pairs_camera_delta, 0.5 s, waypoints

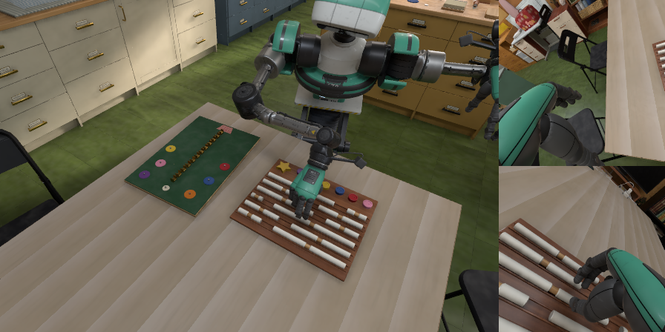R 165 132 864, -5 76 64, -54 52 -66, 20, tips 15 29 125, 24 64 125, 6 64 125, -10 40 66, -22 39 60. L 594 -116 763, -2 71 70, 8 -70 71, 96, tips 15 12 123, 21 -106 124, 4 -106 125, -13 -107 122, -28 -104 102. Base. Camera 760, 2 -71 -70

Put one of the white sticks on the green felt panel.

R: position x=-1 y=+29 z=+27 grip=+1 thumb thumb_x=-1 thumb_y=-1 thumb_z=+0 index index_x=+0 index_y=+0 index_z=+0 middle middle_x=+0 middle_y=+0 middle_z=+0 ring ring_x=+0 ring_y=+0 ring_z=+0 little little_x=+1 little_y=+0 little_z=-1 | L: position x=+0 y=+0 z=+0 | base forward=+0 left=+0 turn_left=+0.0
